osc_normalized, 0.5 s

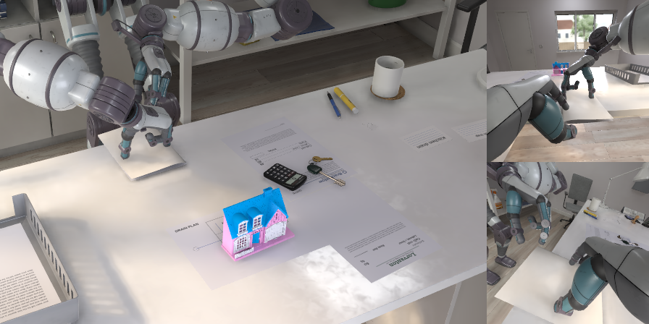R 669 -188 19, -26 -1 -96, -3 100 0, 62, tips 21 1 153, 21 114 155, 8 55 93. L 532 -139 45, 35 -48 -80, -94 -20 -29, 25, tips 21 -27 153, 22 -89 155, 9 -55 92. Camera 2104 -780 1106, -69 42 -59, 49 87 5

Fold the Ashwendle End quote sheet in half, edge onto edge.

[0.000, 0.001, 0.000, 0.000, 0.000, 0.000, -0.03, 0.000, 0.000, 0.000, 0.000, 0.000, 0.000, 0.000, 0.000, 0.000, 0.007, -0.111, -0.133, 0.010, -0.372, -0.013, 0.59, 0.000, 0.000, 0.000, 0.000, 0.000, 0.000, 0.000, 0.000, 0.000]
